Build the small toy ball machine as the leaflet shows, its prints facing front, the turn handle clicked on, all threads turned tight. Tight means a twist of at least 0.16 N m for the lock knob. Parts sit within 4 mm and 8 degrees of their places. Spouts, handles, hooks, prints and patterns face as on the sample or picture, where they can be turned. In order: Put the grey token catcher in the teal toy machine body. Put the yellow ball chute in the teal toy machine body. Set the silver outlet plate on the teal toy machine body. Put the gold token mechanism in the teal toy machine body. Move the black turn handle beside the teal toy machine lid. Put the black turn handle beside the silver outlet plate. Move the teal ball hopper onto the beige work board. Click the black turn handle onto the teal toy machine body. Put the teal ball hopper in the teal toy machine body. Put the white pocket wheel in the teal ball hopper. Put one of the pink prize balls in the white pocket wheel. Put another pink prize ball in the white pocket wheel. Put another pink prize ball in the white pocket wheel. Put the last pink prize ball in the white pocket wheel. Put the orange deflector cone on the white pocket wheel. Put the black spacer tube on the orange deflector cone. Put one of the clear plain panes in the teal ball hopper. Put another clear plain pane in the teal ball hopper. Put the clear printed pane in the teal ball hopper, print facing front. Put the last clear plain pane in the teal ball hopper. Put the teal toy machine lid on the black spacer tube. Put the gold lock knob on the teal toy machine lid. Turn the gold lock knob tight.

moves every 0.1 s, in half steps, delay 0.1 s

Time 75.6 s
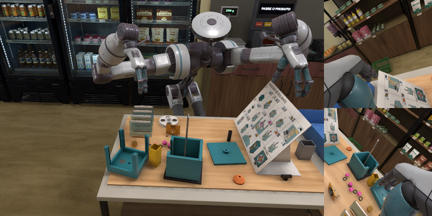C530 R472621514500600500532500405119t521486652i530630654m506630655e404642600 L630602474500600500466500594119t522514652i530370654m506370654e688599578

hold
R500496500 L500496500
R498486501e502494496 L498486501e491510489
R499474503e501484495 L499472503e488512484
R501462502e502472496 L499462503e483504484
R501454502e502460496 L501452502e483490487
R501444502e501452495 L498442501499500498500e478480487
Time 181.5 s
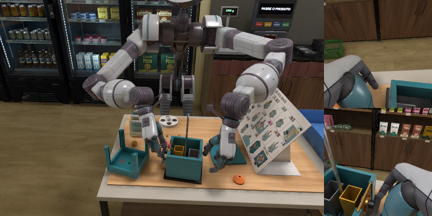C530 R501668447543590494482502402022t522529653i522588654m509556579e405647559 L550667430457588521474466590034t521479653i521404655m509445593e640585529

hold
R502500499499500503500
R503498501499500503500
R504498500
R509500499
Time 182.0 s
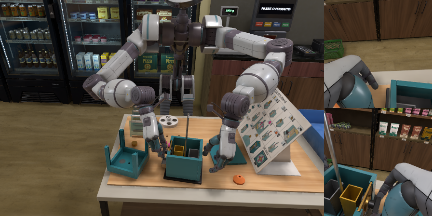C530 R502668447541591494482502402022t522529653i522588654m509556579e406646558 L550667430457588521474466590034t521479653i521404655m509445593e640585529

R511500498 Lt500501500
R513500499
R515500498
R518500499
hold
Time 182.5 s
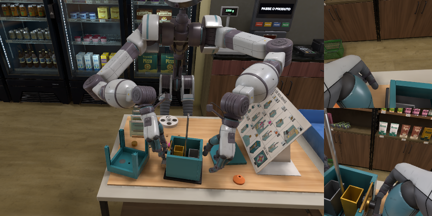C530 R502668447540591494482502402022t519529653i522588654m509556579e407647557 L550667430458588521474466590033t520479653i521404655m509445593e640585529

hold
Lt502502501
hold
hold
R507502500t510536489i506464488
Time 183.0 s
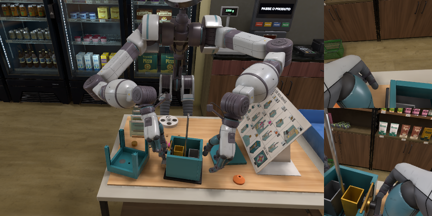C530 R503668447540591494482502402022t517530652i522588654m509556579e407647557 L550667430458588521474466590033t521479654i521404655m509445593e640585529

R501502502e492494502
R498500504 Lt502503500
R497500502t508535489i506465489
R498500501
Rt506534489i506466489
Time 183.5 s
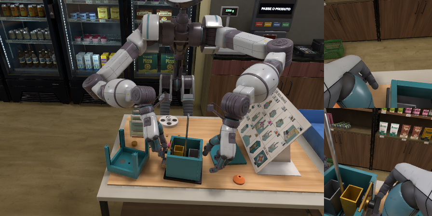C530 R502668447541591494483502402022t522529653i522588655m509556579e406646558 L551667430457588521474466590035t522480654i521404655m509445593e640585530

hold
R500500500t505532490i505468490 Lt501501500
hold
Lt501500499
R503500501499502503500
hold
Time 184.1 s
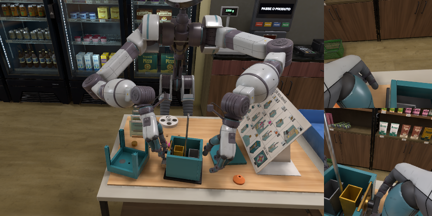C530 R501668447541591494482502402022t523529653i524588655m509556579e405646558 L551667430457588521474466590035t522480653i521404655m509445593e640585529

R503498501499500503500t504533490i503467489
R501498502499500503500
R501498502500502504500 Lt501500501
R500498500500502504500t504534489
R502498499
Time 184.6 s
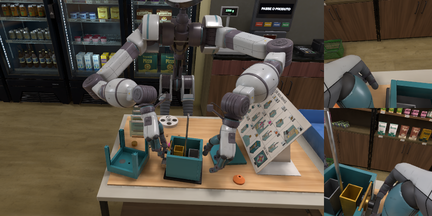C530 R502668447537593494481501402022t523529653i522588655m509556579e406645557 L551667430457588521474466590034t522480653i521404655m509445593e640585529

R502498499499500503500
Ri506466489
R503498501499502503500
R503498501500502504500
hold
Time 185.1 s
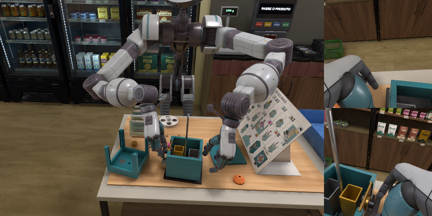C530 R502668447535593493480500402022t523529653i523588655m509556579e407645556 L550667430457588521474466590034t522480653i521404655m509445593e640585529

R503498501499500503500
R503500501499500503500
R503500501499500503500
R503500501500500504500
hold
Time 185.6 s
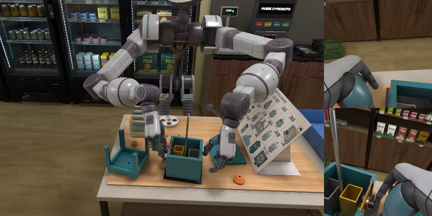C530 R502668447533594492480499402022t522529653i524588655m509556579e407645556 L551667430457588521474466590034t522479653i521404655m509445593e640585529

R504500502499502503500
R504500502499502503500 Lt500501500
R505500501
R509498499
R511498498
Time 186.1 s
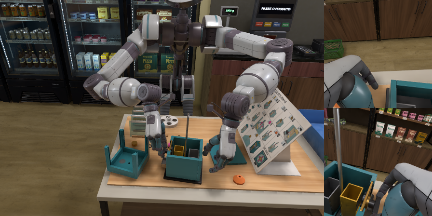C530 R502668448531595492479499402022t522529653i524588655m509556579e408644555 L550667430457588521474466590034t521479653i521404655m509445593e640585529

R511498498
R513498499
R515500498t508533490i504467489
R518500499 Lt502501500
R518500499
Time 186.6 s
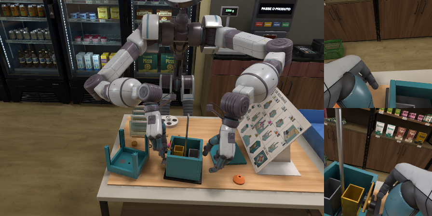C530 R503668447530595492478499402022t519529653i522588655m509556579e409645554 L550667430458588521474466590034t520479653i521404655m509445593e640585529

hold
Rt506533490i506466489
Lt503502500
hold
hold
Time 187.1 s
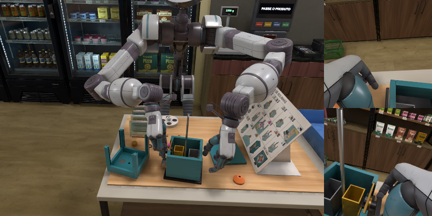C530 R503668447530595492478499402022t516530652i522588655m509556579e410645554 L550667430458588521474466590034t521479653i521404655m509445593e640585529

R516500500
R519500500t510531491i505467490 Lt503502501
hold
R519500500
Rt509530492
Ri505468490
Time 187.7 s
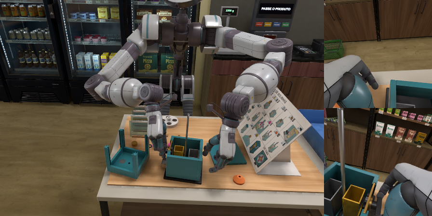C530 R503668447530595492478499402022t515530652i522588655m509556579e410645553 L550667430458588521474466591034t521479653i521404655m509445593e640585529

Rt509529492
R513500502
R507500503 Lt504503500
R502500503
R499500503t509531491i506467490
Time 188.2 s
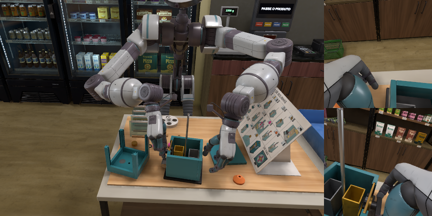C530 R503668447530595492478499402022t515530652i522588655m509556579e410645554 L550667430458588521474466590034t521479653i521404655m509445593e640585529

R499500503
R499500503
R501500502 Lt502502500
hold
Lt502501500
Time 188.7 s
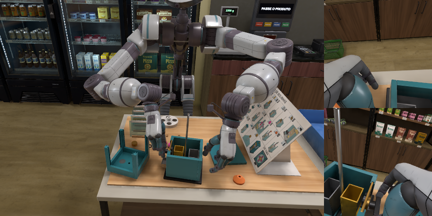C530 R502668447531595492478499402022t517530653i525588655m509556579e409645555 L551667430457588521474466590035t522480653i521404655m509445593e640585530

Rt505531491
Lt501501500
hold
R501502502502500499500
R501502502501502497500
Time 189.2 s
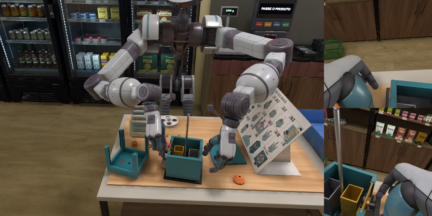C530 R502668447531595492479499402022t516530652i525588655m509556579e409645555 L551667430457588521474466590035t522480653i521404655m509445593e640585529

R501502502501502497500
R501500502501502497500t506530492i503468490
hold
R501500502501502497500 Lt501500501
hold
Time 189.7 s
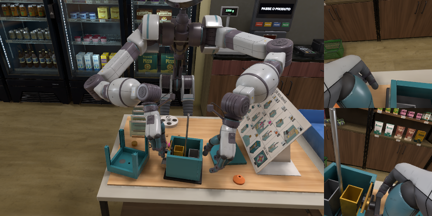C530 R502668447533594492476500403022t516530653i524588655m509556579e408645555 L551667430457588521474466590035t522480653i521404655m509445593e640585529

R501502502502502499500
R501500502500504500500t506529491i503469490
R501500502499504498500
R500500500501502497500
R498500501501502497500t506533490i505467489
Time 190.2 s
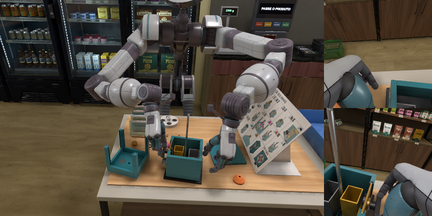C530 R502668448534594491474500403022t516529652i522588655m509556579e409646555 L551667430457588521474466590034t521479654i521404655m509445593e640585529

Rt506535489i506464488 Lt501501500
R500500500501502497500t506536489
Lt501501499
R500500500501502497500
R500500500500504500500t506534489i506465488
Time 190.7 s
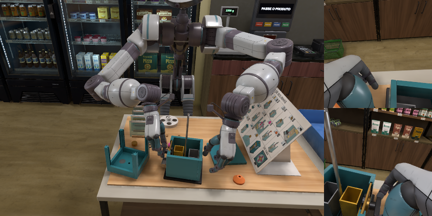C530 R502668447536593491473501404022t516529652i522587655m509556579e409647556 L551667430457588521474466590034t521480653i521404655m509445593e640585529

R503500501500502500500t506533490i506466489e501496497
R507500500e501494495
R509500499
R511500498t506531491i504467489
R513498499t507531491
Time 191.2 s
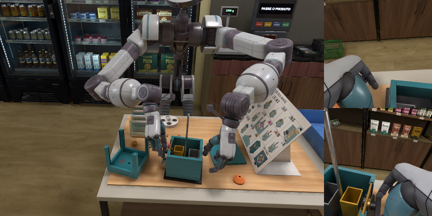C530 R503668447536593491471502404022t514530652i524587655m509556579e409646555 L550667430457588521474466590034t521480653i521404655m509445593e640585529

R515498498i505468490 Lt502501501
R515500498i505468490
R518498499i505468490
Rt511530492
hold
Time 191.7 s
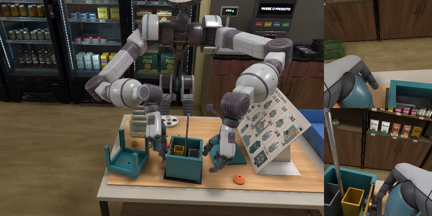C530 R504668447536593491471502404021t511530652i522588655m509556579e410646554 L550667430458588521474466591034t521479653i521404655m509445593e640585529

Lt503502500
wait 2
R507500500
R501500502t512529493i505469491
R499500503
R499498503
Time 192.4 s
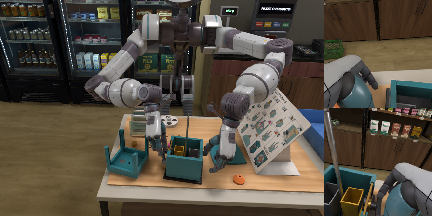C530 R503668447536593491471502404022t515529652i522587655m509556579e409647555 L551667430457588521474466590034t522480653i521404655m509445593e640585530

R500498500
hold
hold
hold
R494498501t506529492i504471491
R486498504
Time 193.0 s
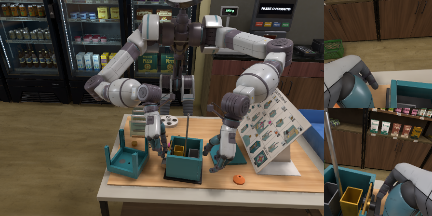C530 R503668447536593491472502404023t516529653i522587655m509556579e409646555 L551667430457588521474466590034t522480653i521404655m509445593e640585529

R480498505
R479500504t505531491i505470490 Lt501501501
Rt505532491i505469490
R496502500
Rt505534489i506467489 Lt501502500
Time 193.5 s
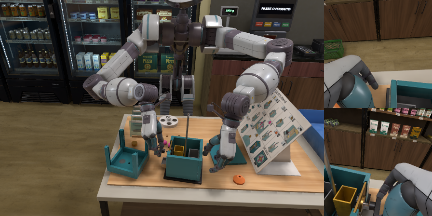C530 R499668448536593491472502404023t517529653i522587655m509556579e406646558 L551667430457588521474466590034t522479654i521404655m509445593e640585529

hold
hold
R498500501501500497500t506533490
R499500498500500493500 Lt500501500
R499502498499500491500t507531491i502468489
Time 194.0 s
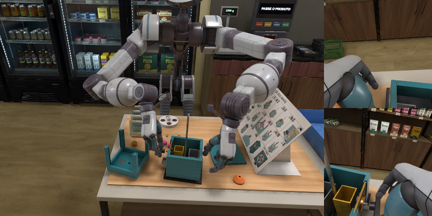C530 R499668448537593491472502404022t515530652i525587655m509556579e406646558 L551667430457588521474466590034t522480654i521404655m509445593e640585529

R499502498499498491500
R498502501499498491500t507530492i503469490
R497500499499500491500
R500502500502500492500
R500502500502498492500 Lt501501499
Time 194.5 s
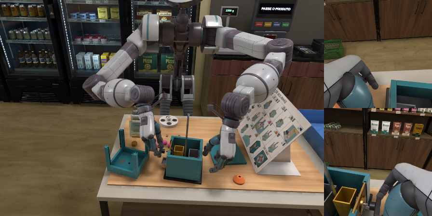C530 R499668448544590491473504404023t516529653i522587655m509556579e405648560 L550667430457588521474466590034t521480654i521404655m509445593e640585529

R500502500500498493500
R499502498499500494500e492498507
R502500499500500496500e497498502 Lt501501500
R504498500e499498498
R507500500
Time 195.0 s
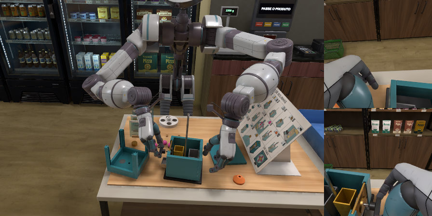C530 R499669448549587492474506404023t516528653i522587655m509556579e404648561 L550667430457588521474466590035t521480653i521404655m509445593e640585529

R508500498
R508500498 Lt501500501
R509500499
hold
hold
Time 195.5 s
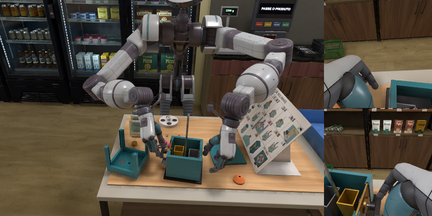C530 R501668447549587492474506404023t516528653i522587655m509556579e405648560 L551667430457588521474466590035t521480653i521404655m509445593e640585529

hold
R500500500 Lt501500500
R502500499499500503500
R503500498
R504500500t505531491i505470491
R504500500501502502500
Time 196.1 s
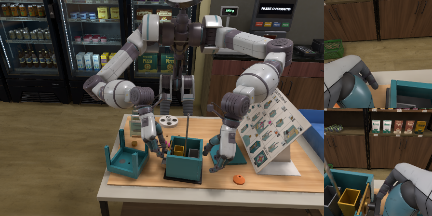C530 R502668447548587492474505404023t516528653i522587655m509556579e406648560 L551667430457588521474466590034t521480653i521404655m509445593e640585529

R504500500
R506500499499500503500
R506500499t505532491i504469490
R511500498500500500500
R512500497
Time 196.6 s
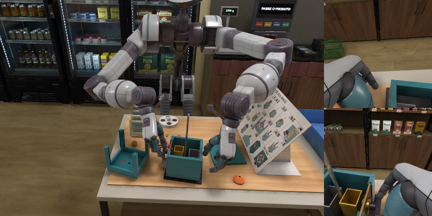C530 R502668447546588491473505404022t514529652i522587655m509556579e407648559 L550667430457588521474466590034t521479653i521404655m509445593e640585529

R513500499
R513500499
R513500499t509530492i505469490
hold
hold
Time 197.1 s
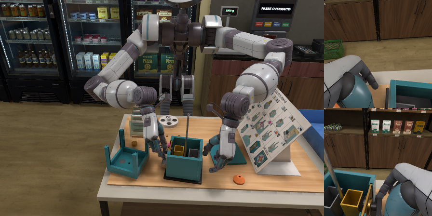C530 R503668447546588491472505404022t511529652i522587655m509556579e408649558 L550667430458588521474466591034t521479653i521404655m509445593e640585529

R507500500
R503500501
R501502502 Lt502501500
R498500501 Lt502501500
Rt509531491 Lt502501500
R503500501
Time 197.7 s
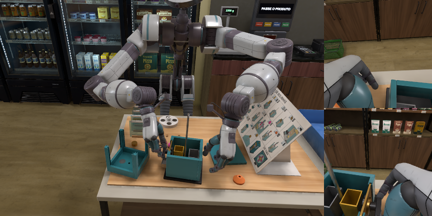C530 R503668447546588491472505404022t514529652i522587655m509556579e407649559 L551667430457588521474466590034t521479653i521404655m509445593e640585529

hold
Rt507533491i505468490
Rt505525494i504476493 L501500502498500501500
Rt501509499i501492499 L502498508496506500500
Rt500499500i500501500 L506498517493514500500
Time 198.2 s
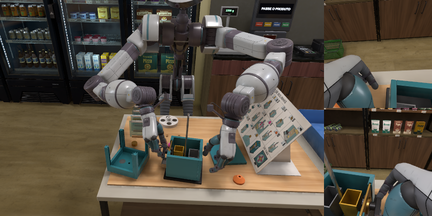C530 R502668447547588491472505404023t515529652i522587655m509556579e407649559 L551667430457588521474466591034t522480653i521404655m509445593e640585530

L508496528490522499500
L511496533487526501500t499500500e542496526
Rt501500500i500500499 L507494538485530502500
Rt501498500i500502500 L503494543485532502500t498500500
Rt502493500i499506500m500499504 L494494544485534502500
